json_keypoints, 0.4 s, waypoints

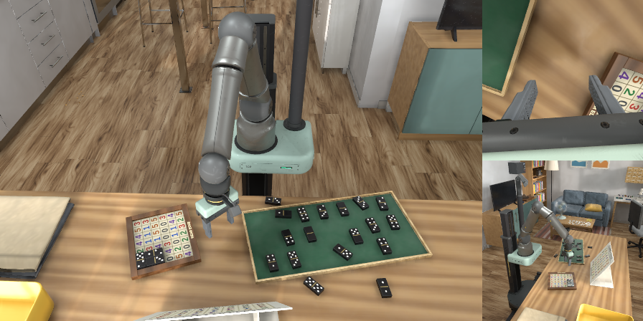R 498 -86 72, 0 0 -100, 69 -72 0, 67. Base. Camera 1161 41 912, -75 -7 -66, -7 100 -3
{"arm": {"points": [498.3, -85.2, 192.2, 468.5, -54.3, 72.0, 528.5, -117.2, 72.3]}, "base": [0.0, 0.0, 0.000]}

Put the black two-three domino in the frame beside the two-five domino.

{"arm": {"points": [463.5, 6.6, 192.2, 460.1, 49.5, 72.0, 466.5, -37.1, 72.3]}, "base": [0.2, 0.4, 0.000]}
